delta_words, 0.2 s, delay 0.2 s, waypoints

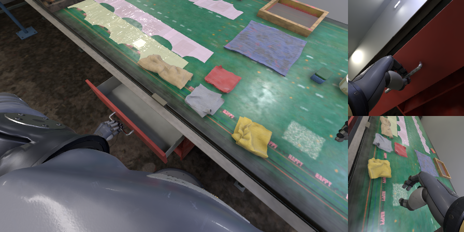R 442 345 99, 0 100 0, -30 0 95, 31, tips 15 24 124, 24 69 126, 6 70 125, -10 40 66, -21 39 59. L -280 694 293, 46 68 57, -49 73 -47, 0, tips 15 -39 123, 17 -54 125, 4 -54 125, -13 -57 122, -29 -52 110. Base. Head 22 62. Camera 1347, 0 88 47, 100 0 0

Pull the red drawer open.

R right 1 near 2 open 1t500500499i500500499m499501500r500500500l500500500 L left 8 up 2 near 8 tipaway 0t504470485i503518492m501509495r501503499l502503499 B500500500
